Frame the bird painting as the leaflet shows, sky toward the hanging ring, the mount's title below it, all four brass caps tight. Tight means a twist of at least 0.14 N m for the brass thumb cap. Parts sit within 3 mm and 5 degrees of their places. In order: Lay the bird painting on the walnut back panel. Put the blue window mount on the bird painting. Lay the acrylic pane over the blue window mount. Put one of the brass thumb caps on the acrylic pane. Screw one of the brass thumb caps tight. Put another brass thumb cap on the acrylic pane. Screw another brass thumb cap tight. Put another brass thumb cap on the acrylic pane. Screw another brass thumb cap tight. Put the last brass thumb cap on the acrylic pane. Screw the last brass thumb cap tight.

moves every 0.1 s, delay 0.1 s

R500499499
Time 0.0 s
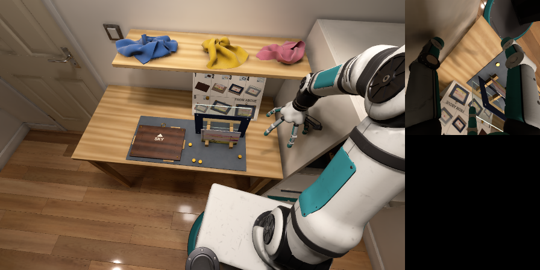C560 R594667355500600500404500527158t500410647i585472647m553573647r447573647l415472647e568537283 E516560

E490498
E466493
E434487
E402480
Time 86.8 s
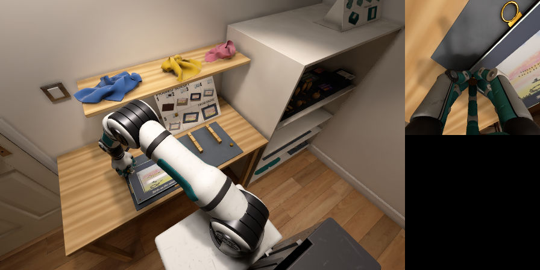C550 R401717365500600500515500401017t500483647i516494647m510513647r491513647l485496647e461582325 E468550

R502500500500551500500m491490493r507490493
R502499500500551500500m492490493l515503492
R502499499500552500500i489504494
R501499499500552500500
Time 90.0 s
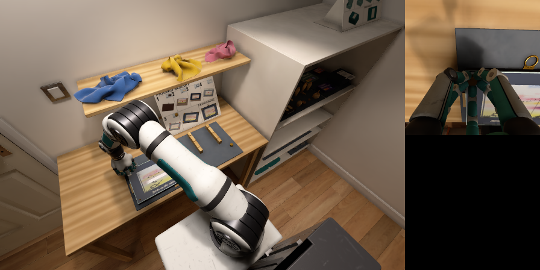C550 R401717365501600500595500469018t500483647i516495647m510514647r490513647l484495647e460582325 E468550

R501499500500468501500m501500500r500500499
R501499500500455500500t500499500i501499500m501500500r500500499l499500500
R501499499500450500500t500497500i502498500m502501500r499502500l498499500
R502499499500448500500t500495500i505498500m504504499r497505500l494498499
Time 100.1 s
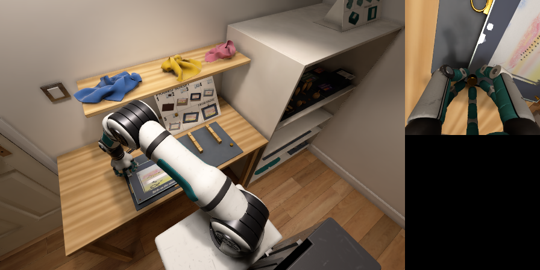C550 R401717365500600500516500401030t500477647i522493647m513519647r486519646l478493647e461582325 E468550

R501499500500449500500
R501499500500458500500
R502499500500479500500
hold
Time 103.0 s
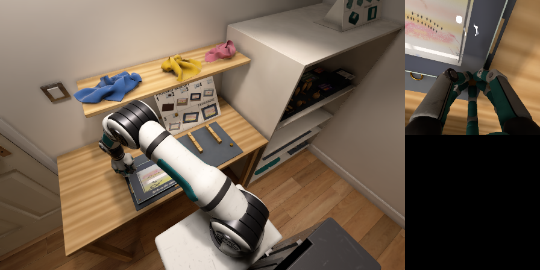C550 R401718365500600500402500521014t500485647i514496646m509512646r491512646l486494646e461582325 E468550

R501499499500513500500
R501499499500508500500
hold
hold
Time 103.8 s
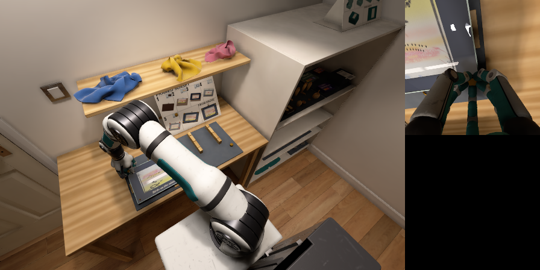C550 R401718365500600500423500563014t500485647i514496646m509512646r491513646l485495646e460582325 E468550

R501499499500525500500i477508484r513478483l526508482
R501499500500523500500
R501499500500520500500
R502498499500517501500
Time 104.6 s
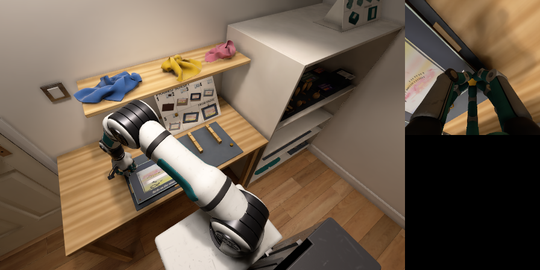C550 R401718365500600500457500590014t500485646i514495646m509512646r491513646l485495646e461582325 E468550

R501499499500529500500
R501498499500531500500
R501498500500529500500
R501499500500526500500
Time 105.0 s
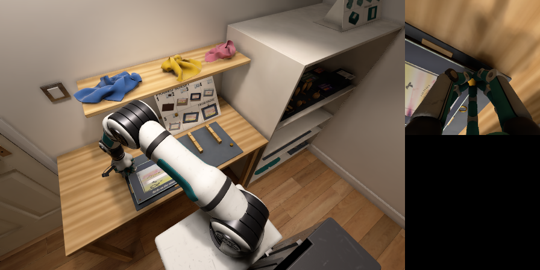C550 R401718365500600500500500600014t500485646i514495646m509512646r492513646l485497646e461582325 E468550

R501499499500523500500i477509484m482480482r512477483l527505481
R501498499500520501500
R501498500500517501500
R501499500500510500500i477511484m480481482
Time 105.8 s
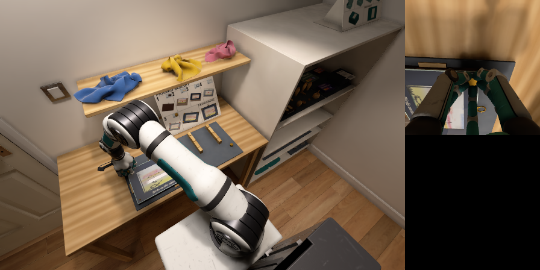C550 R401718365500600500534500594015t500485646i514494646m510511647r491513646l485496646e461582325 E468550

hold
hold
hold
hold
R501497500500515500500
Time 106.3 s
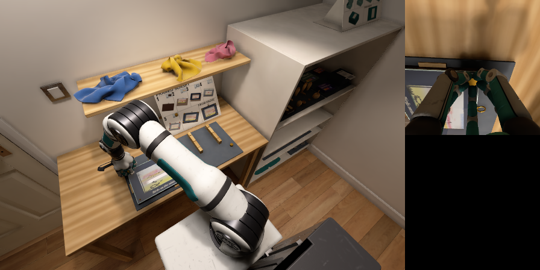C550 R401718365500600500534500594015t500485646i514495646m510512647r491512646l485496646e461582325 E468550

R501497500500529500500i478513483m479482482l527503482
R501498500500532500500
R501498499500530500500
R501497499500526500500
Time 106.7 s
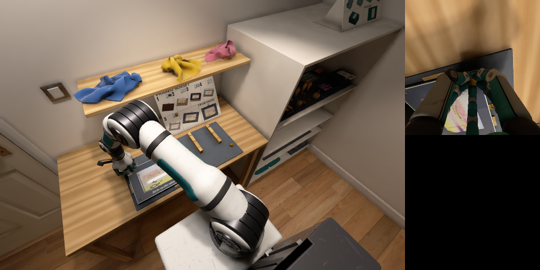C550 R401718365500600500567500574015t500485646i514495646m510512647r491513646l485496646e461582325 E468550

R501498499500523500500
R501498500500521500500
R501498500500518500500i478515483m478482481r510475482l527501482
R502498499500511500500i479516483m477482481r509474482l528499482
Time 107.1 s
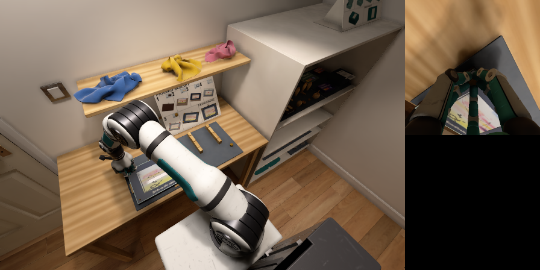C550 R401718365500600500589500546015t500485646i514494646m511511647r494514646l485499646e461582325 E468550

Rr508474482l528497482
hold
Rm476484482r507473482l529496482
R501498499500502500500
R501498499500507500500i479516484l529495482
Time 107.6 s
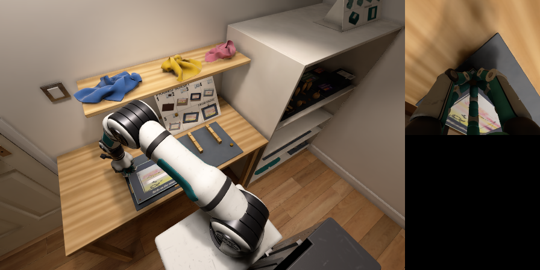C550 R401718365500600500590500543014t500485646i514495646m510511647r494514646l485498646e461582325 E468550

R501498499500513500500
R501498499500515500500
R501498499500514500500i479516483m476484482r506473482l529494481
R502498499500513500500l528500481
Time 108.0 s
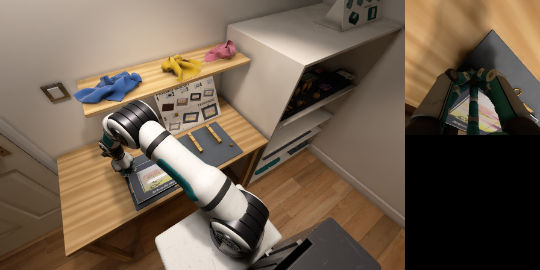C550 R401718365500600500596500527015t500485646i514496646m510511647r493515646l488490645e461582325 E468550

R502498498500511500500i482509487r507471481l522513483
R501499498500509500500i488500493m486481484l521517483
R501499498500508500500i489496495m494479487r508472481l520519483
R501501499500505500500t500518489i488494495m498482491r512482486l517518486
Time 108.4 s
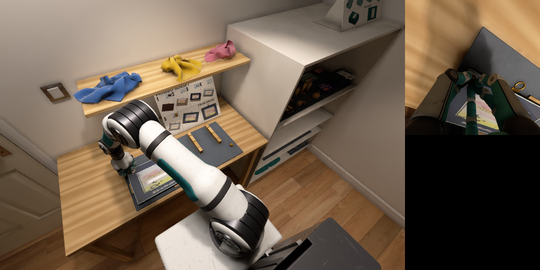C550 R401717365500600500599500513013t500485647i511506643m498514644r487507644l490488645e460582325 E468550

Rt500514492i493491498m502486495r509488491l512517490
Rt500512493i494488499m504487496r509490493l509517492
Rt500508496i495486500m506489498r508494495l505516495
Rt500506497i498494499m502495498r506497497l505506497
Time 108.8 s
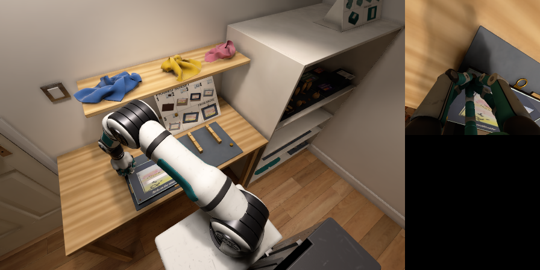C550 R401717365500600500600500509012t500487646i512506644m500514645r487506644l489492644e460582325 E468550

Rt500502499i499497500m502497500r502499499l501503499
Rt500499500i500501500m499500500r499500500l500499500
Ri500501500m500501500l500499500
R502503500500500500500t500499500i501501500m501501500r499501500l499499500
Rt500498500i502500500m502501500
Rt500496500i504499500m503503500r498503500l497498500
Rt500493500i508494501m509506501r497508501l493499500
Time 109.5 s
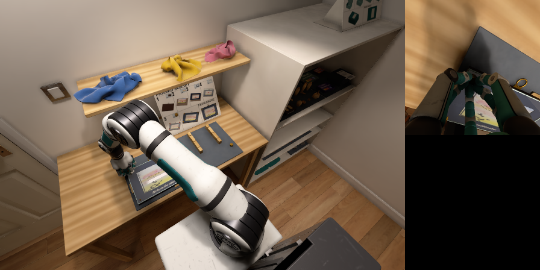C550 R401717365500600500600500509015t500485646i513506644m499515644r486507644l487491645e460582325 E468550

Ri507491502m511508502r497511502l490501501
Rt500497501i505491503m514504503r497512504l491502502
R502498499t500499501i502494502m507499502r501507502l496502502
R502493499i501496501r503501501l500502501
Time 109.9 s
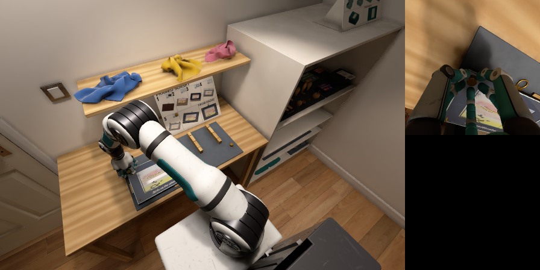C550 R401717365500600500600500509031t500478646i520497646m512521646r483519646l478492646e461582325 E468550

R504489500500498501500
R513486501500492501500r502498500
R525485502500486500500m500499500
R540490504500478500500
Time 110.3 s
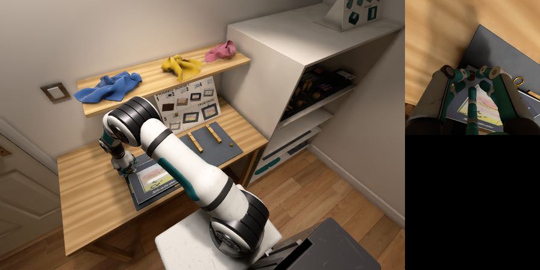C550 R405713365500600500598500517029t500478647i521494646m513519647r486518647l478493646e465575324 E468550

R551495506500471500500
R556498506500468500500
R557499505500467500500
R557500505500466499500
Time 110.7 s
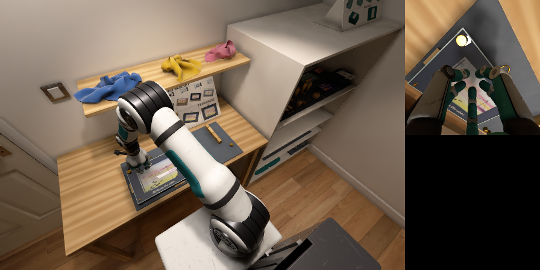C550 R427711368499600500582501558029t500478647i521494646m513518647r487518647l479493646e475566327 E468550

R557500506500466499500
R557499506500466500500
R557499505500466500500
R557499505500467499500
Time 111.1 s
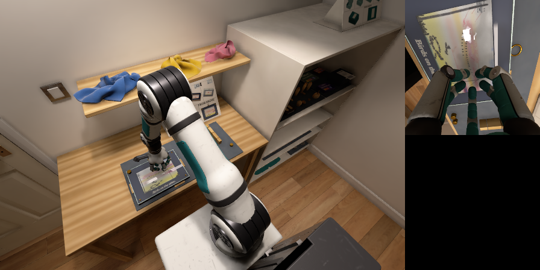C550 R452711370499600500542501591029t500478647i521494646m513518647r487518647l479493646e487560331 E468550

R557500506500467499500
R557500506500466500500
R557499505501466500500
R557499505501466499500
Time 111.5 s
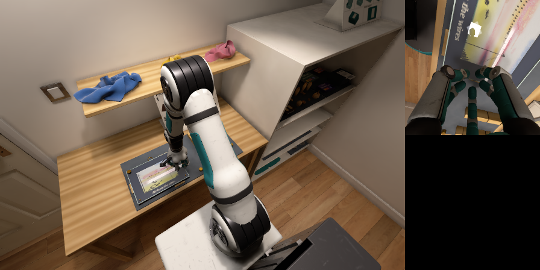C550 R477711373499600500492500600029t500478647i521494646m513518647r487518647l479493646e500556335 E468550

R556500505500467499500
R554500506500468499500
R550500505500470499500
R537499503500478499500
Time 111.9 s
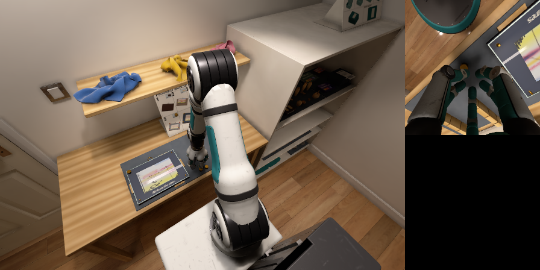C550 R501712375499600500445500584029t500478647i521494646m513518647r487518647l479493646e513555338 E468550

R523499502500487499500
R510499501500493499500
R503500500
hold
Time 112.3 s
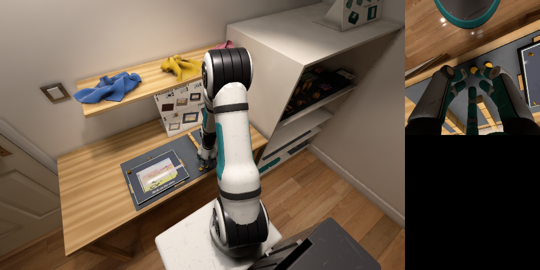C550 R509712376500600499431500572029t500478647i521494646m513518647r487518647l479493646e516555338 E468550

hold
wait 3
R500500499
hold
hold
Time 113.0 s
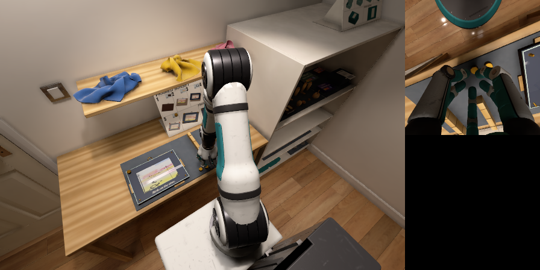C550 R509712376500600499431501572029t500478647i521494646m513518647r487518647l479493646e516555339 E468550

hold
R499507498501500501500
R497515497
R498520497
R499520498
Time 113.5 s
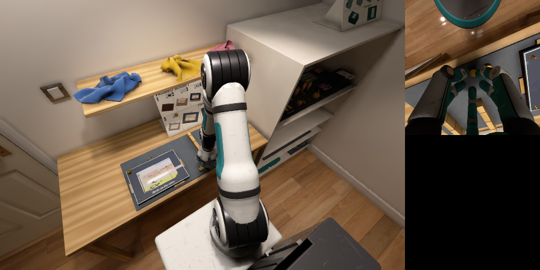C550 R508716376500600500431500572029t500478647i521494646m513518647r487518647l479493646e515559343 E468550

R499515498
R500509499
hold
hold
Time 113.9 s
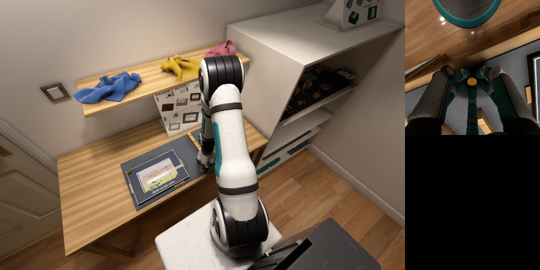C550 R508722375500600500431500572029t500478647i521494646m513518647r487518647l479493646e514562345 E468550

hold
hold
Rt500504500i497501500m498497500r502497500l503501500
R500500499t500505500i496501500m497496500r503496500l504501500
Rt500505500i495501500m497496500r503496500l504501500
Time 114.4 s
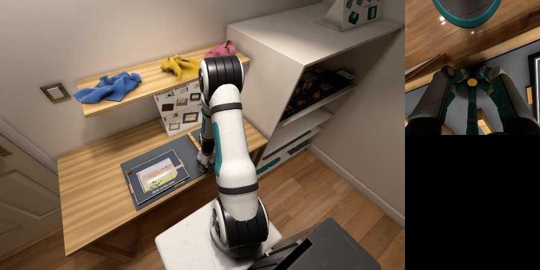C550 R508723375500600500431500572023t500481647i519494647m512516647r488516647l480494646e514563346 E468550

Rt500505500i495501500m497495500r503496500l504501500
Ri495501500m497495500r503496500l504501500
Rt500500499i495502500m499499499r501500499l505502500
Rt500504498i496501498m497496497r504496497l504501498
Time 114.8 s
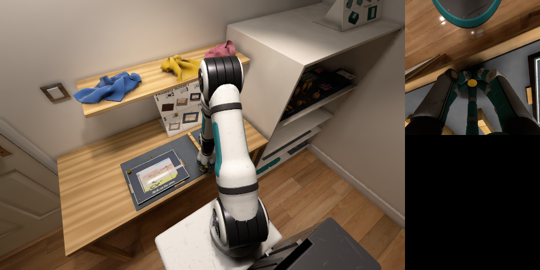C550 R508723375500600500431500572018t500483648i515495648m510513648r489514648l483495647e514563346 E468550

Rt500508496i492503494m494492494r506492494l508503495
Rt500511494i488504491m492489492r508488492l512504492
R501499500t500510495i489504493
R501496500t500509495r507489493
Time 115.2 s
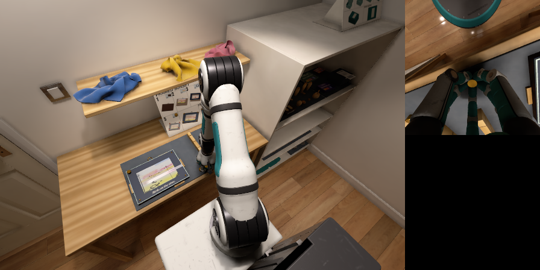C550 R508723375500600500431500572015t500485646i514496646m509512646r490514646l484495646e514563346 E468550

R501492499m493491494l511503494
R498487498500498500500
R494481496500493500500
R486479491500484500500
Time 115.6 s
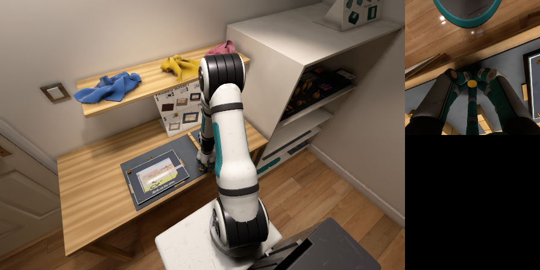C550 R507717374500600500427500569015t500485646i514496646m509512646r490513646l484495646e514558342 E468550

R475482484500472500500
R465487479500462500500
R459491476500455500500
R456494474500451500500
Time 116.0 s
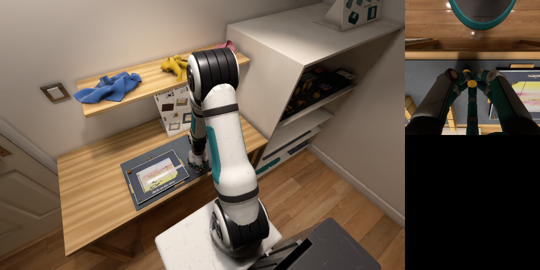C550 R492711366500600500402500521015t500485646i514496646m509512646r490513646l484495646e505553333 E468550

R455496473500449500500
R454497473499448501500i490502494m492491494l512503493
R454498473499448501500
R454498473500449501500
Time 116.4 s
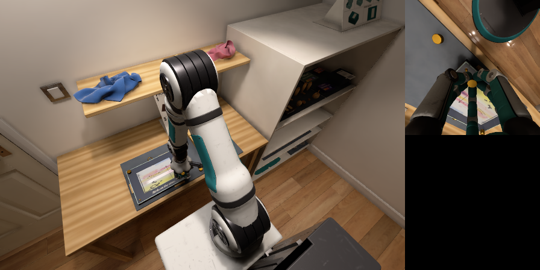C550 R474710356500600500412500453015t500485646i514495646m509512646r490513646l484495646e496552328 E468550

R454497473500449501500
R454497473499448501500
R455498473499448500500
R454498474500449501500
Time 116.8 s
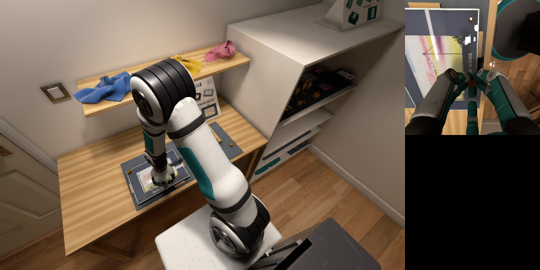C550 R451709342501600500482500402015t500485646i514495645m509512646r490513646l484495646e482553317 E468550

R454498474499449501500
R456497474499450501500
R458497475499452501500
R467498480499461501500
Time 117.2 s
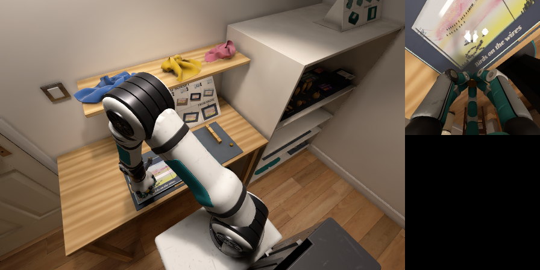C550 R431709331501600500556499417015t500485646i514495645m509512646r490513646l484495646e473556309 E468550

R478498487500475501500i490503495m492492494r506489493
R489498493500486501500
hold
hold
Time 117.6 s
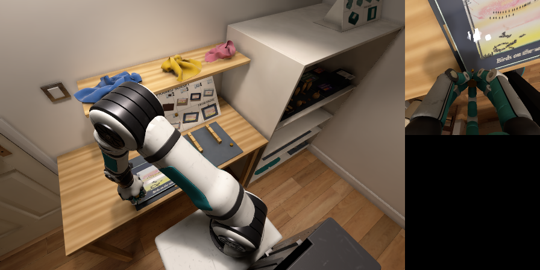C550 R424708327500600500575499434015t500485646i514496646m509512646r490513646l484495646e470557306 E468550

hold
R501499500
R501501500
R501510500
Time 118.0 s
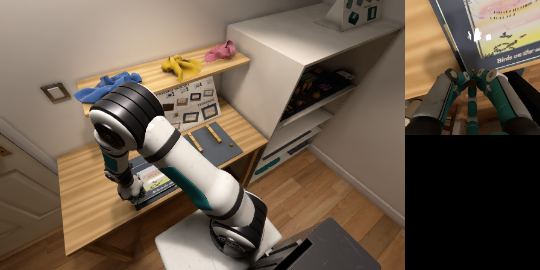C550 R424709327500600500575500434015t500485646i514496646m509512646r490513646l484495646e470557306 E468550

R502519500
R502519500
R501514500
R501508500
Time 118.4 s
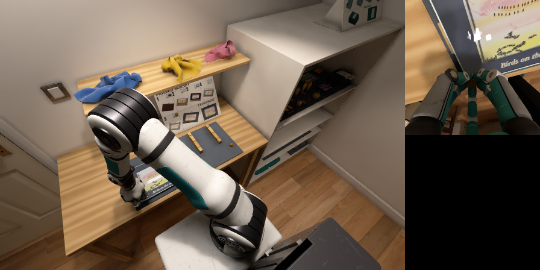C550 R425717327500600499575499434015t500485646i514496646m509513646r490513646l484495646e465563309 E468550

R501504500501501500500
R501502500501510500500
R501501500500521500500
R501501500500534500500
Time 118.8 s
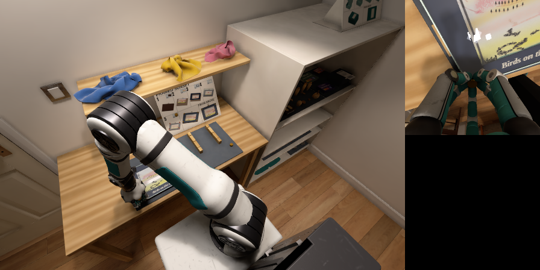C550 R424718328501600500564500423015t500486646i514496646m509513646r490513646l485495645e464563309 E468550

R501501500500545500500
R501501499500550501500i490501495m492491494r506489494
R501501499500552500500
R501501500500552500500
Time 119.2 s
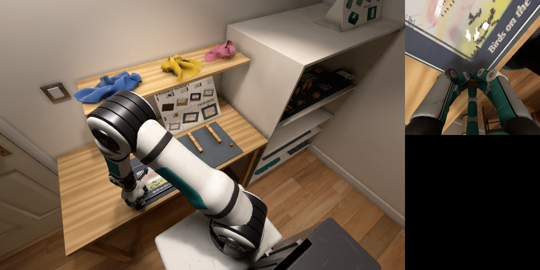C550 R424718327500600500496500400015t500486646i514495646m509512646r490513646l485495645e464563309 E468550

R501501500500551500500
R501501499500551500500
R501501500500552500500
R501501500500552500500
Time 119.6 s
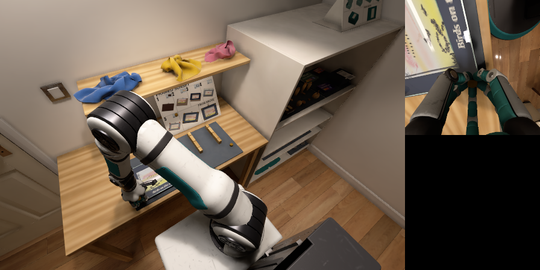C550 R425718327500600500427500431015t500485646i514495646m510512646r491513646l485495645e465563309 E468550

R501501500500552500500
R501501500500551500500
R501501500500551500500
R501501500500552500500i490502495m491492494l511505494
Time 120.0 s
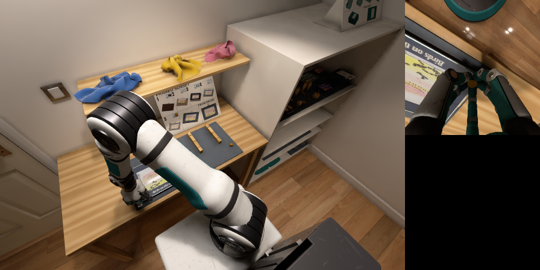C550 R425718327500600500400500502015t500485646i514495646m510512646r491513646l485495645e465563309 E468550

R501501500500552500500
R501501500500551500500
R501501500500551501500
R501501500500552501500
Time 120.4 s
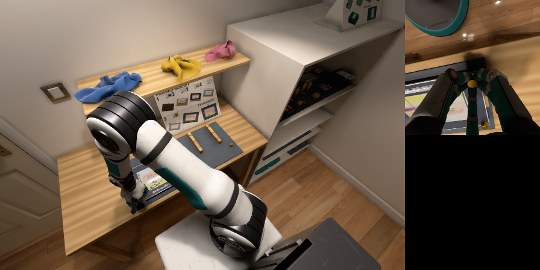C550 R424718327500600500424500565015t500485646i514495646m509512646r491513646l484495645e464563309 E468550

R501501500500552500500
R501501500500551500500
R501501500500551500500
R501501500500552500500
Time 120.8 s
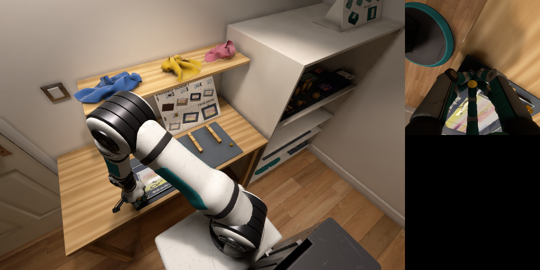C550 R424718327500600500501500600015t500485646i514495646m509512646r490513646l484495645e464563309 E468550

R501501501500552500500
R501501501500552500500
R501501500500552500500
R501501500500551501500
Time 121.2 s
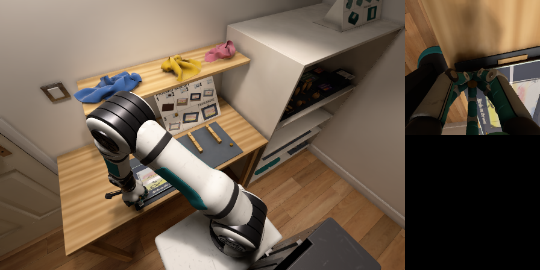C550 R424718327500600500572500570015t500485646i514495646m509512646r490513646l484495646e464564309 E468550

R501502500500551501500
R501501500500552500500
R502501500500552500500
R502502500500541500500
